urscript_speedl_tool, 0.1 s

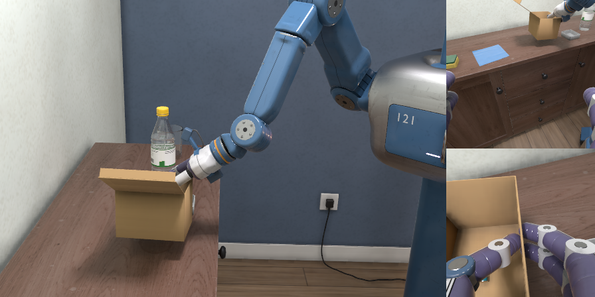R -122 472 1039, -81 59 7, 15 9 98, 0, tips 0 -7 144, 12 7 146, -12 7 146. L 364 358 668, -88 34 33, 38 10 92, 126, tips 0 75 145, 12 -74 147, -12 -74 147. Camera 1379, 1 34 94, 100 -3 0

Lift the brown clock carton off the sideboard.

speedl(in_tool([0.042, 0.007, -0.003, -0.06, -0.08, 0.68]), a=5) # right
rq_move(255) # right
set_thumb([0.000, 0.000, 0.000]) # right
set_index([0.000, 0.000, 0.000]) # right
set_middle([0.000, 0.000, 0.000]) # right
speedl(in_tool([-0.003, -0.003, -0.001, 0.00, 0.00, 0.00]), a=5) # left
rq_move(0) # left
set_thumb([0.000, 0.000, 0.000]) # left
set_index([0.000, 0.000, 0.000]) # left
set_middle([0.000, 0.000, 0.000]) # left
